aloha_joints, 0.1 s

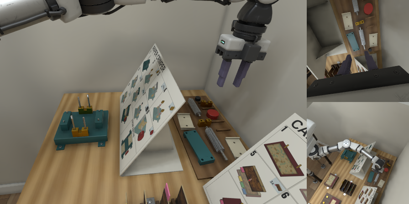R joints -35 106 98 57 71 94 -104, 885 72 261, -3 -1 -100, 99 -13 -3, 40. Torso joints 681. Base. Camera 544 -285 480, 27 78 -57, 96 -28 7
[-0.610, 1.858, 1.716, 0.988, 1.234, 1.635, -1.810, 0.36, 0.681, 0.000, 0.000, 0.000]

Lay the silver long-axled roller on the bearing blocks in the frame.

[-0.567, 1.843, 1.849, 0.970, 1.153, 1.545, -1.787, 0.36, 0.682, 0.000, 0.000, 0.000]
